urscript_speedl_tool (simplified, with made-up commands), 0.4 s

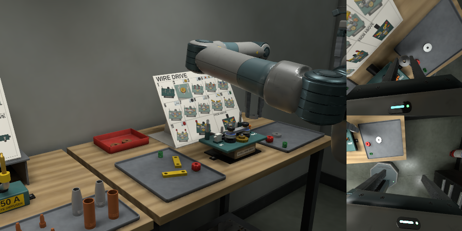R 699 178 1334, 0 100 0, 89 0 46, 128. L 336 390 1334, 0 100 0, 100 0 9, 39. Base. Camera 499, 0 29 96, 100 -1 0

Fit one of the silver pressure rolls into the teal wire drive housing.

right: speedl(in_tool([0.000, 0.000, 0.000, 0.00, 0.00, 0.00]), a=5)
right: rq_move(0)
left: speedl(in_tool([-0.128, -0.162, -0.085, 0.00, 0.00, -0.81]), a=5)
left: rq_move(196)
set_base([0.000, 0.000, 0.000])
